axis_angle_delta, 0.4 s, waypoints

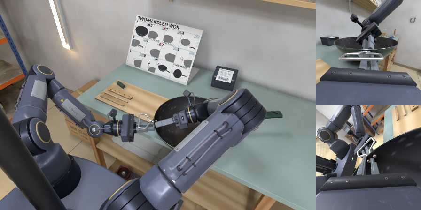R 434 -42 86, -52 78 -35, 75 21 -63, 13. L 418 -18 69, 54 -84 2, -84 -54 -8, 7. Base. Camera -97 -351 746, 64 38 -67, 51 -86 0

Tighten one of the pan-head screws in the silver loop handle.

right position: 0.0 -0.3 0.1; rotation: 0.51 -0.78 0.36 39.3; gripper: 1.3
left position: 0.1 0.0 0.1; rotation: -0.25 -0.97 0.04 0.3; gripper: 0.0
base: 0.0 0.0 0.0
